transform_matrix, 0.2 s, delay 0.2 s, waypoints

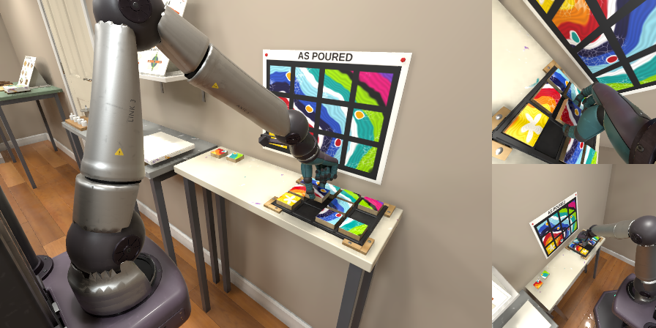R 553 -119 48, 1 -21 -98, 100 5 0, 29, tips 15 16 124, 15 76 125, 7 45 63, -10 43 55, -22 42 51. Base. Camera -20 -402 437, 64 62 -45, 69 -73 -2
matrix: -0.051 0.999 0.014 0.553 0.977 0.053 -0.207 -0.119 -0.207 0.003 -0.978 0.048; gripper: 0.029; thumb: 0.015 0.016 0.124; index: 0.015 0.076 0.125; middle: 0.007 0.045 0.063; ring: -0.010 0.043 0.055; little: -0.022 0.042 0.051
base: 0.000 0.000 0.000

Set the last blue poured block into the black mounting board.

matrix: -0.035 0.999 0.011 0.552 0.977 0.036 -0.210 -0.121 -0.211 0.004 -0.978 0.044; gripper: 0.014; thumb: 0.016 0.030 0.122; index: 0.016 0.062 0.123; little: -0.021 0.041 0.052
base: 0.000 -0.001 0.000
